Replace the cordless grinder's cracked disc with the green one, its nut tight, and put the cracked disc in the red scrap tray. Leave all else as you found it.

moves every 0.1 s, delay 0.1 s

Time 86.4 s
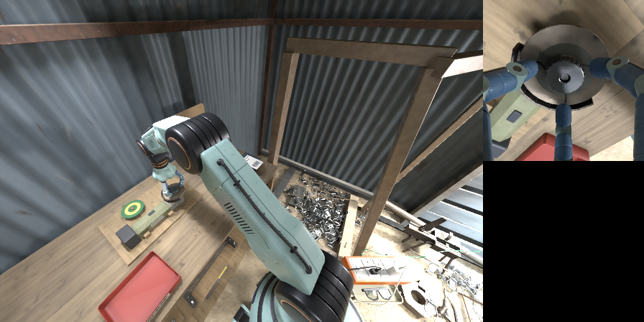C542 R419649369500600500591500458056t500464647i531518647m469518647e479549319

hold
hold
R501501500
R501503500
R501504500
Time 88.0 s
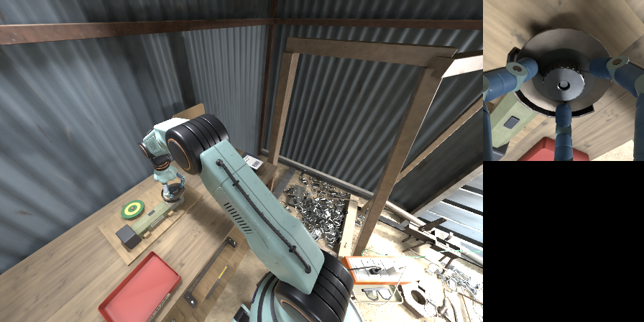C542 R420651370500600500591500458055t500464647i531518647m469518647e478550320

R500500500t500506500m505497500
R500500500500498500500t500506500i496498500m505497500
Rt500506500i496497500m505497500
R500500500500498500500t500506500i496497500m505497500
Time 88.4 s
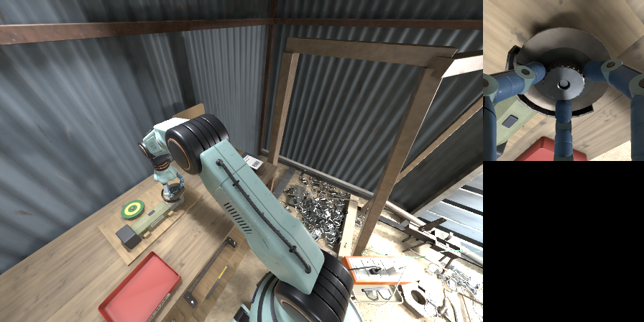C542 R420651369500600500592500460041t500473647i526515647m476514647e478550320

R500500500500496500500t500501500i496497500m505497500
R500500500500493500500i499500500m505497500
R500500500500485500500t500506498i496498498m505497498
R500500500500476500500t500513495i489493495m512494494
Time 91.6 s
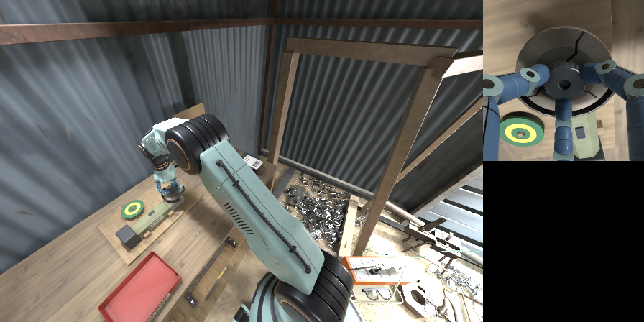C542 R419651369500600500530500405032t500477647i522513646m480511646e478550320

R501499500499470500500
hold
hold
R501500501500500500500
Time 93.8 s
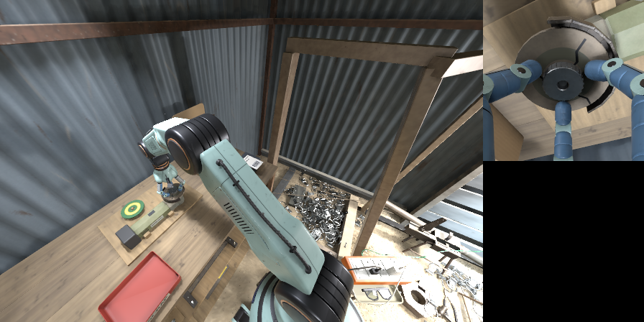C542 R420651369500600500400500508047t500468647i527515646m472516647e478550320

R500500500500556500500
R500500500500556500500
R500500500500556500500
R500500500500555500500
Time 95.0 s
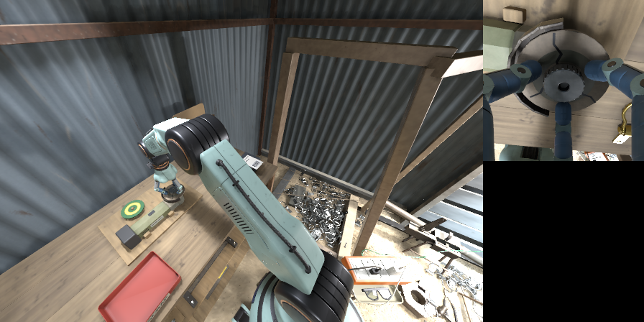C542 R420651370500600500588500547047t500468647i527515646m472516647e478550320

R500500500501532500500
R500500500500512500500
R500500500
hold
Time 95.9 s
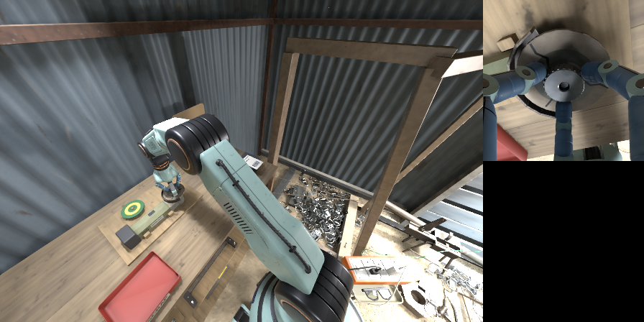C542 R420651369500600500600500510038t500473647i524514646m476514647e478550320

R500500500500494500500t500505500i499499500m500499500
R500500500500489500500t500504498i496497498m505497498
R500500500500479500500t500508496i491494496m511495495
R501500500500469500500t500511495i486491494m516492493
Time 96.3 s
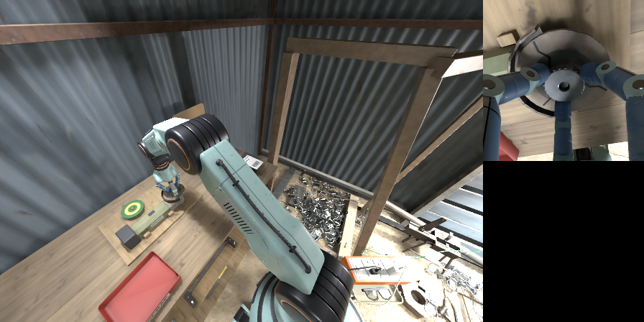C542 R419651369500600500598500520035t500476647i522513647m477513647e478550320

R500500500500458500500i487492494
R500500500500450500500
R500499500499448500500t500509496i489493495m514494494
R500499500499447500500t500510496i488492495m515494494
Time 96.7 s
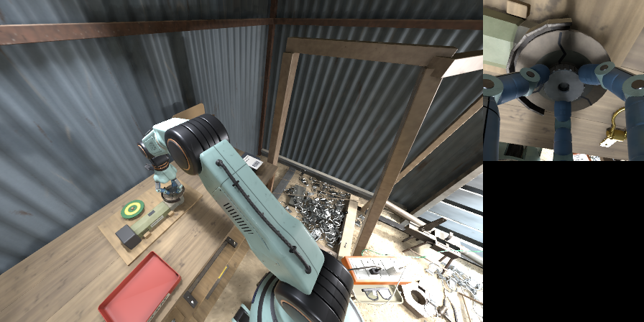C542 R420651369500600500569500572033t500477646i521512646m478512646e478550320

R500500501500446500500
R500500501500447501500
R500499501499446500500
R500500501499446500500
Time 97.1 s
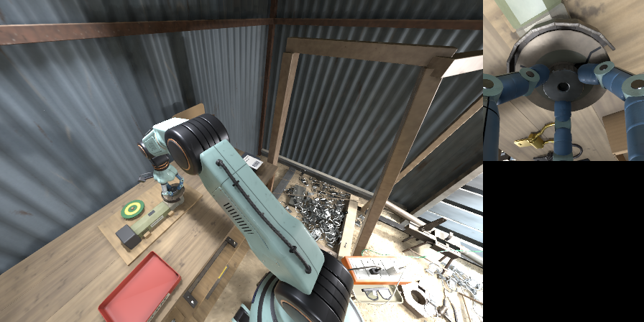C542 R420651369500600500495500600033t500476646i521512646m478512646e478550320

R500500501500447500500
R500499501500446500500
R499500501500447500500
R499500501500447500500
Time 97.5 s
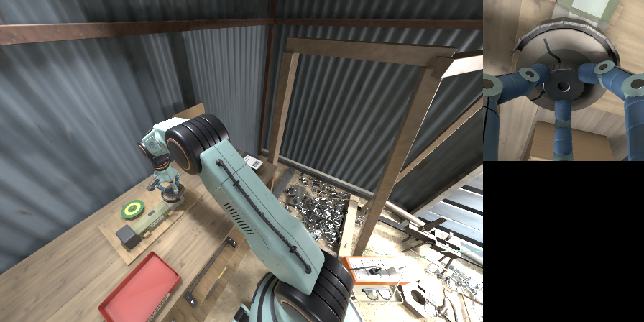C542 R420651369500600500423500564033t500476647i521511646m478512646e478550320

R500500500499446500500
R499500500499445500500
R499500500500447500500
R499500500500447500500
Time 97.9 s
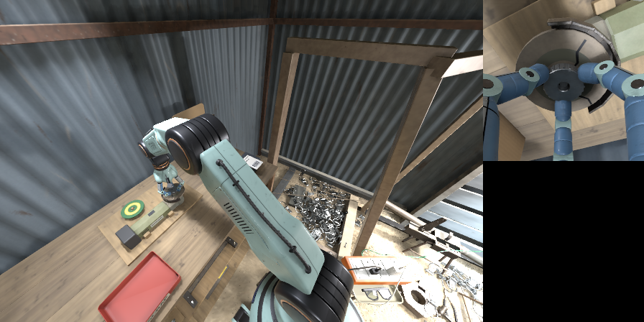C542 R420651369500600500401500488033t500476647i521511646m479512646e478550320

R499500500500447500500
R499500500500446500500
R500500500500447500500
R500500500499446500500
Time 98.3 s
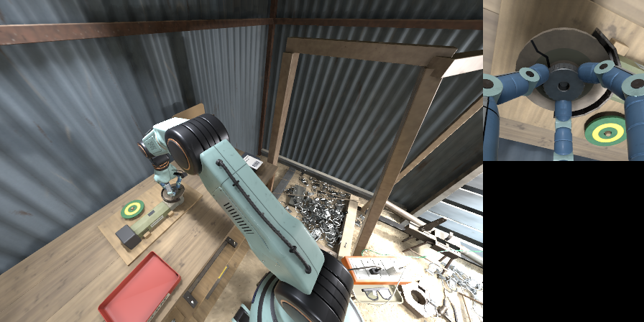C542 R420651370500600500440500420033t500476647i522511646m479512646e478550320

R499500500499446500500t500511495i487494494m513494494
R499500499500446500500
R500499499500446501500
R500499499500451501500
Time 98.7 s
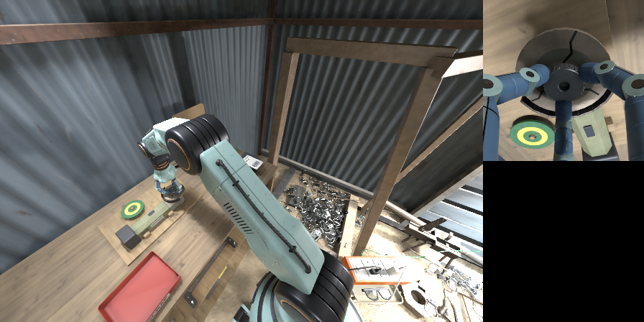C542 R420651370500600500519500402033t500476646i522512646m479512646e478550320

R500500499500469500500
hold
R500499499500498500500
hold
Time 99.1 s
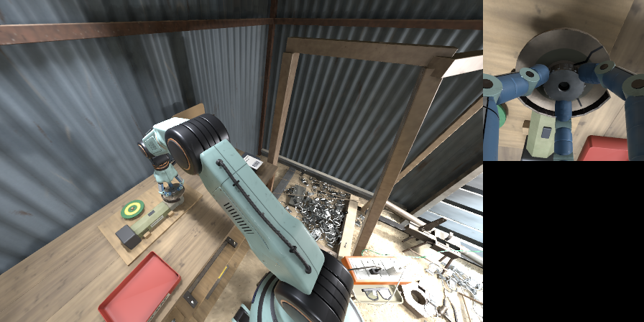C542 R420651369500600500562500421033t500476646i521512646m479512646e478550320

hold
R500500499500502500500t500508497i490495496m510495496
R500500499500504500500t500503499i496498499m503498499
R500499500500509500500t500499500i501501500m499500500
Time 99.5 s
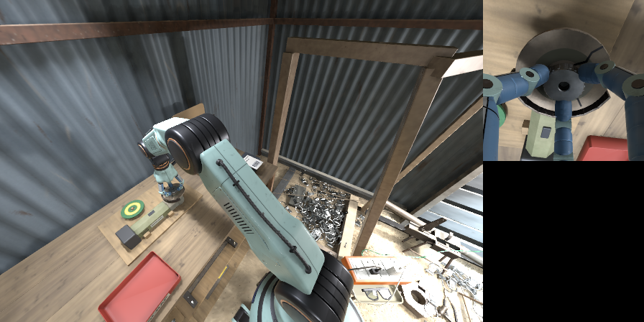C542 R420651369500600500562500421033t500476646i522512646m479512646e478550319

R500500500500516500500t500497500i502502500m497502500
R500500500500533500500t500495500i504503500m496502500
R500500500500549500500t500494500i504504500m495503500
R500500500500554500500m497502500
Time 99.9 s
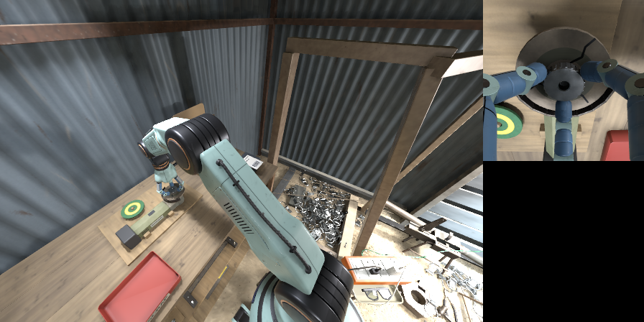C542 R420650369500600500536500407040t500473647i525513647m476514646e478550320

R500500500500556500500t500498500i501501500
R500500500500557500500
R500500500500557500500
R500500500500556499500
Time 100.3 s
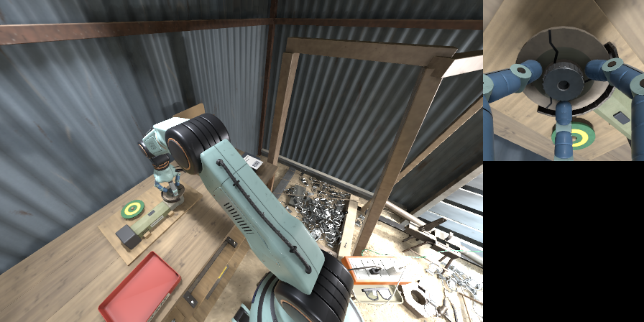C542 R420650369500600500454500411047t500468647i527516647m473516646e479550320

R500500500500557499500
R500500500500556500500
R500500500500555500500
R500500500500556500500
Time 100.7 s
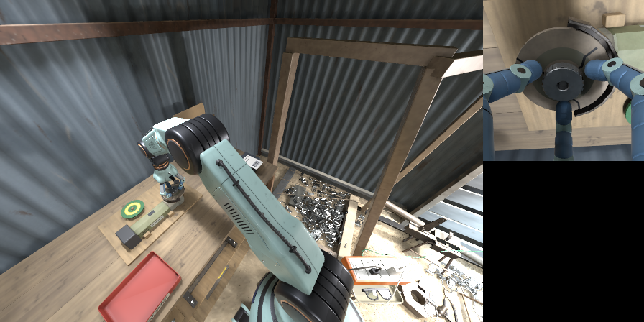C542 R420650369500600500403500477047t500468647i527516647m473516646e478550320

R500500500501557500500
R500500500501557500500
R500500500500556500500
R500500500500555500500
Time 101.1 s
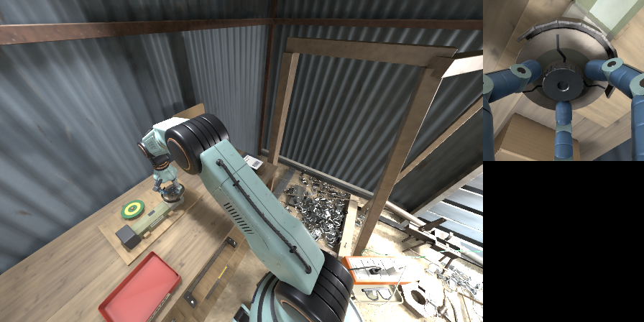C542 R420650369500600500419500559047t500468647i527516647m473516646e478549319

R500500500500556500500
R500500500500557500500
R500500500500556500500
R500500500500556500500
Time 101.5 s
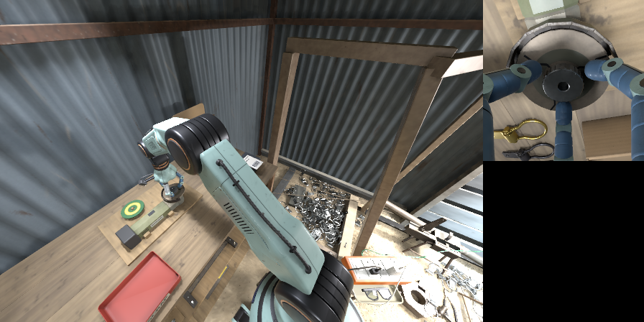C542 R419650369500600500491500600047t500468647i527516647m473516646e478550320

R500500500500556500500
R500500500501557500500
R500500500501556500500
R500500500500556500500
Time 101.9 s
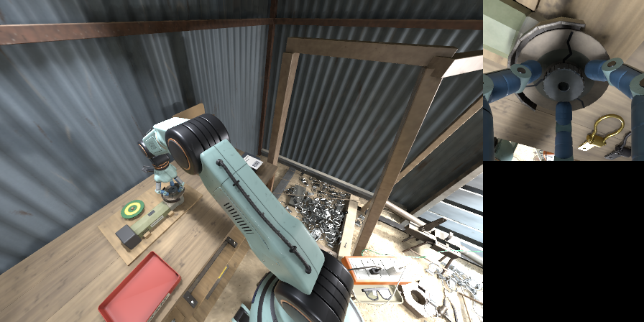C542 R419650369500600500569500572047t500468647i527516647m473516646e478550320

R500500500500551500500
R500500500500533500500
R500500500500511500500
hold
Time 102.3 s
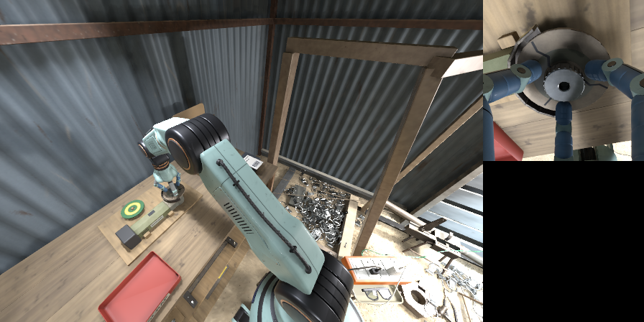C542 R419650369500600500599500510047t500468647i527516647m473516646e479550320

hold
Rt500505500i496498500m504497500
R500500500500499500500
R500500500500498500500t500505500i496498500
R500500500500497500500t500505500i496497500m504498500
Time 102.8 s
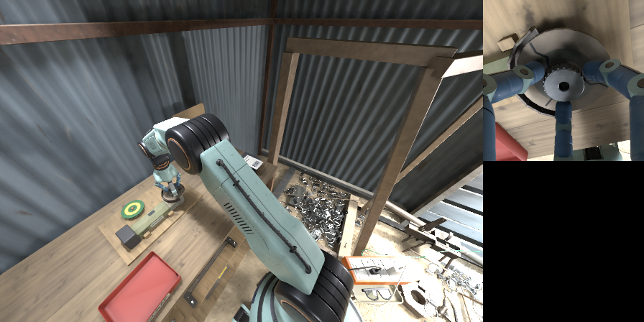C542 R419650370500600500600500509040t500472647i525514647m476514646e479550320

R500500500500494500500t500505500i496497500m504498500
R500500500500489500500t500501500i498499500m500501500
R500501500500479500500t500504498i495497498m505497498
R500501500500468500500t500508496i490494495m511494495
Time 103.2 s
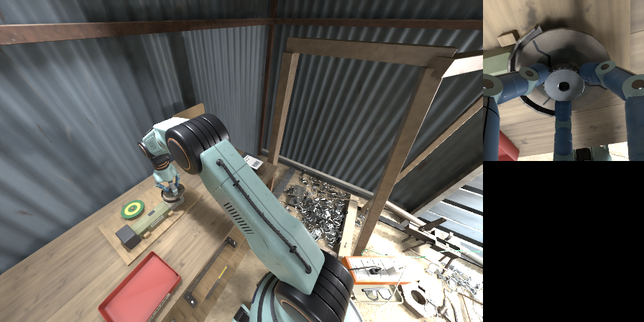C542 R419650370500600500598500519035t500475647i522513647m477513647e479550320

R500500500500458500500t500511495i486491493m515492493
R500500500500450500500i487491494
R500500500500447500500i488491494m514493494
R500499500500446500500
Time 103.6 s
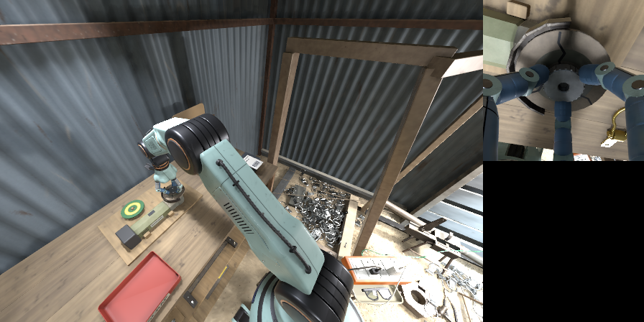C542 R419651369500600500569500572033t500476646i521513646m478512646e478550320

R500499500499447500500
R500500500499447500500
R500500500500446500500
R500499500500446500500
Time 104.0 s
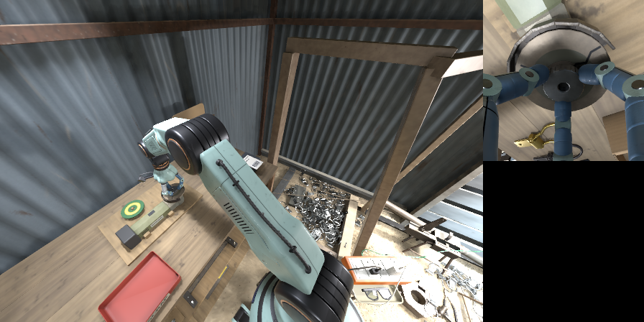C542 R420651369500600500495500600033t500476646i521512646m478512646e478550320

R500499500500447500500
R500500500500446500500
R500500500499446500500
R500499500499447500500
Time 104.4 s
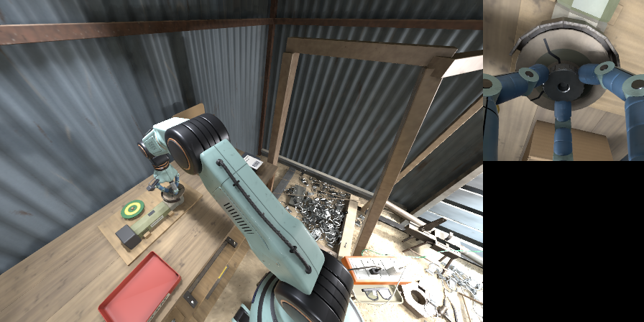C542 R420651369500600500423500564033t500476646i521512646m478512646e478549319

R500499500500447500500
R500500500500447500500
R499500500500447500500
R499499500500447500500
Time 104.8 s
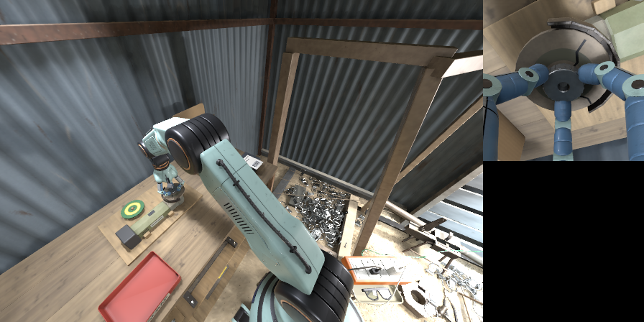C542 R420650369500600500401500488033t500476646i521512646m478512646e478550320

R500499500499446500500
R500500500499446500500
R500500500500446500500
R500499500500447500500
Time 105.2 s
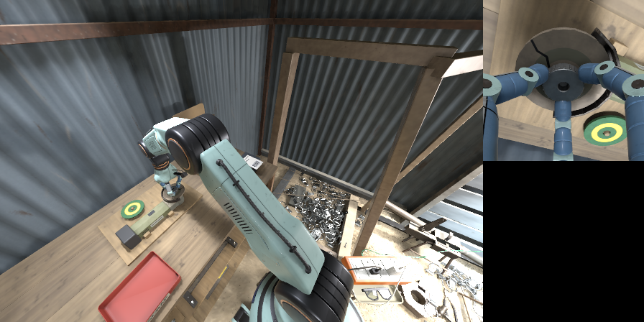C542 R420650369500600500441500419033t500476646i521512646m479512646e478550320

R500499500500447500500
R500500500500446500500
R500499500500447500500
R500499500499450500500
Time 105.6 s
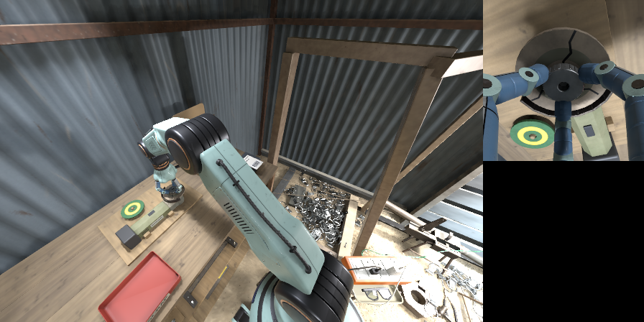C542 R420650370500600500518500402033t500476646i521512646m479512646e478550320

R500500500499469500500
R500500500500490500500
hold
hold
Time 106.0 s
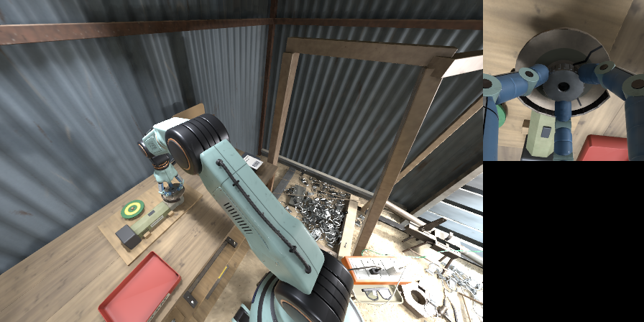C542 R420650370500600500562500421033t500476646i521512646m479512646e478550320

R500499500500501500500t500505498i494496497m507497497
R500499500500503500500t500499500i499500500m501500500
R500500500500508500500t500498500i502501500m498501500
R500500500500516500500t500496500i503502500m496502500
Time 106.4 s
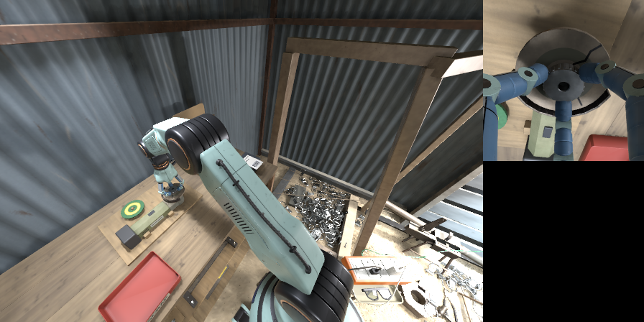C542 R420650370500600500559500419035t500475646i522512646m478513646e478550320

R500500500500533500500t500496500i503502500m496502500
R500500500500548500500i503502500m497501500
R500500500500554500500t500498500m498501500
R500500500500556500500t500498500
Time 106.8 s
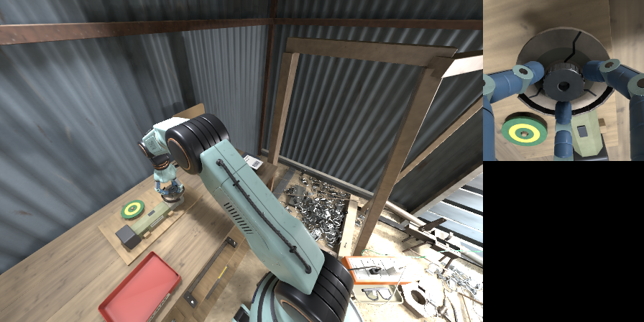C542 R420650370500600500507500400044t500470646i526515646m474515646e479550320

R500500500501557500500i501501500
R500500500500556499500
R500500499500556499500
R500500500500557500500
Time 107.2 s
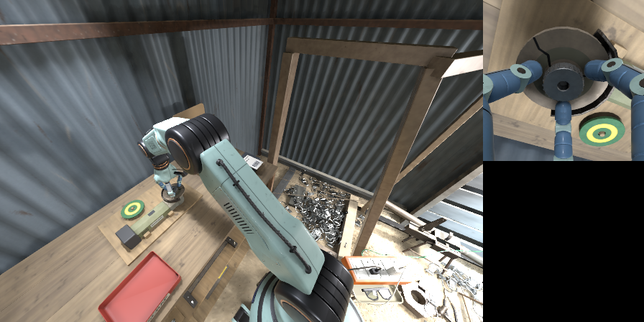C542 R420650370500600500429500430046t500469646i527515646m473515646e478550320

R500500500500556500500
R500500500500556500500
R500500500501556500500
R500500500501556500500
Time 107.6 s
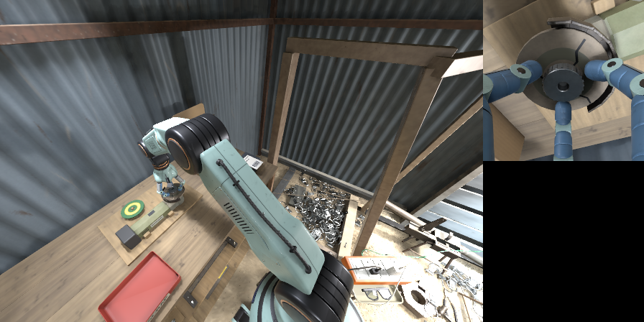C542 R420650369500600500400500509046t500469646i527516646m473515646e479550320

R500500500500555500500
R500500500500557500500
R500500500500556500500
R500500500500556500500
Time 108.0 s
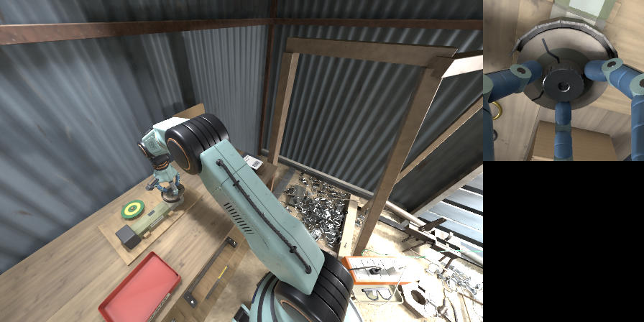C542 R420650369500600500441500581046t500469646i527516646m473515646e478549319

R500500500500556500500
R500500500500556500500
R500500500500556500500
R500500500501557500500
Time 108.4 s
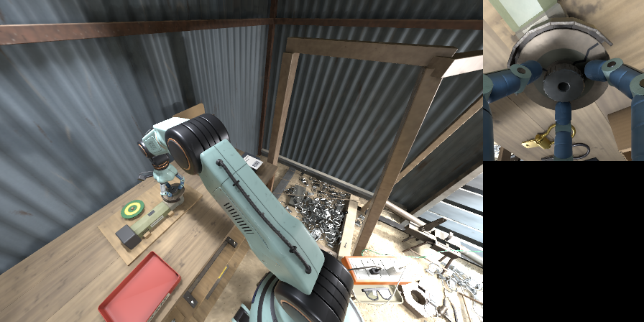C542 R420650369500600500523500597046t500469646i527516646m473515646e478550320

R500500500501556500500
R500500500500556500500
R500500500500556500500
R500500500500552500500
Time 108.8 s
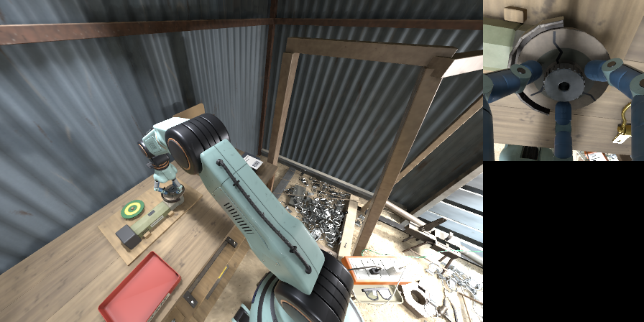C542 R420650369500600500589500546046t500469646i527516646m473515646e479550320

R500500500500531500500
R500500500500511500500
hold
R500500500
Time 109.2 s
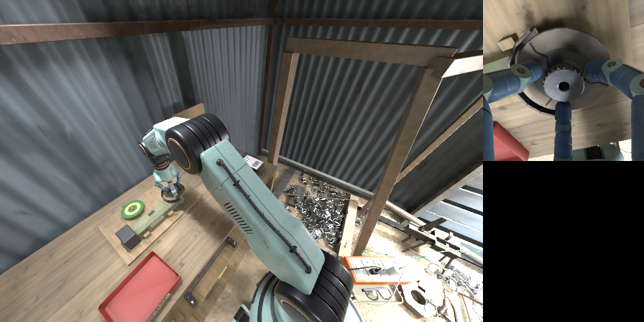C542 R420650369500600500600500508046t500469646i527516646m473515646e479550320

Rt500504500i496498500m504498500
R500500500500499500500
R500500500500498500500t500504500i496498500
R500500500500498500500t500504500i496498500m504498500
R500500500500497500500t500504500i496498500
